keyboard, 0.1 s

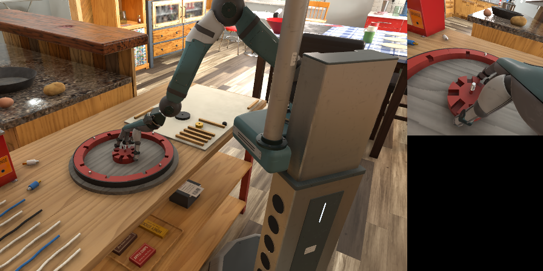R -250 584 892, -27 88 -39, -83 0 56, 59, tips 16 -3 125, 16 97 126, 6 45 63. Base. Camera 617, 2 49 87, 100 -5 0

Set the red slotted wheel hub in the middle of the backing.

> f1 x4 thumb 0 -8 -1 index 0 8 -1
